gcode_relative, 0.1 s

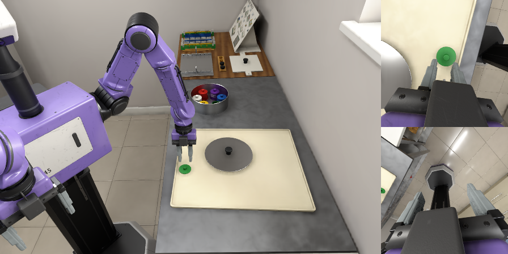R 401 -137 369, 0 0 -100, 0 -100 0, 94. L 283 382 59, 18 -21 -96, -77 -63 0, 32. Base. Camera 840 -132 857, -54 54 -64, 74 67 -6

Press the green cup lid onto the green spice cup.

T2 G91 G1 X2.0 Y-2.4 Z-0.9 A-0.2 B-0.3 C-1.3 S31.9
